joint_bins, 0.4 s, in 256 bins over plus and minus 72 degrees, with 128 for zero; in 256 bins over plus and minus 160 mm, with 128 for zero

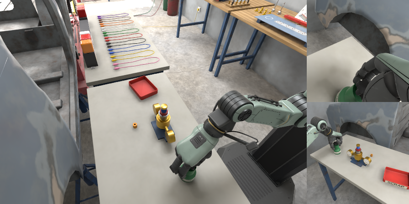R joints 9 16 100 8 -80 -12, 669 -44 70, 0 0 -100, 100 7 0, 49, tips 20 21 149, 31 90 150, 8 90 150, -13 51 70. Torso joints 705. Camera 879 115 642, -28 -63 -73, -91 41 0

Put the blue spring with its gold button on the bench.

128 128 129 128 127 128 124 128 128 128 128 128 128 128 128 128 128 127 133 128
